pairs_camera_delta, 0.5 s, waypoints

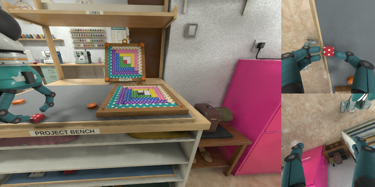R 458 -115 -83, 0 93 37, -95 -11 28, 126, tips 0 -75 146, 12 74 147, -12 74 147. L -321 67 285, 0 94 33, 15 -33 93, 34, tips 0 26 129, 12 -25 131, -12 -25 131. Base. Head 18 22. Camera 197, 0 -93 -37

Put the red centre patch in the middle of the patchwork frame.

R: position x=+0 y=+0 z=+0 index index_x=+0 index_y=+0 index_z=+0 | L: position x=+0 y=+6 z=+3 rotation rx=+0.1 ry=+0.1 rz=-0.1 grip=-5 thumb thumb_x=+0 thumb_y=-4 thumb_z=+0 index index_x=+0 index_y=+4 index_z=+0 middle middle_x=+0 middle_y=+5 middle_z=+0 | base forward=+0 left=+0 turn_left=+0.0
